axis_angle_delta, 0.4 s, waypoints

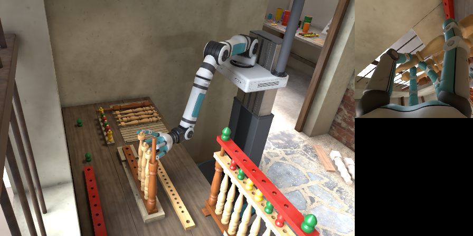R 776 373 211, 94 34 -2, -34 94 2, 21, tips 0 -19 145, 90 -29 145, 12 14 146, -13 14 146, -89 -29 145. Base. Camera 1078 1321 1004, -37 -77 -52, -92 39 7

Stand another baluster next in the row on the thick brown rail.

position: 0.0 0.0 -1.0; gripper: 0.7; thumb: 0.0 3.2 -2.5; index: 0.0 0.0 0.0; middle: -0.8 -2.4 -1.6; ring: 0.9 -2.4 -1.6; little: 0.0 0.0 0.0
base: 0.0 0.0 0.0
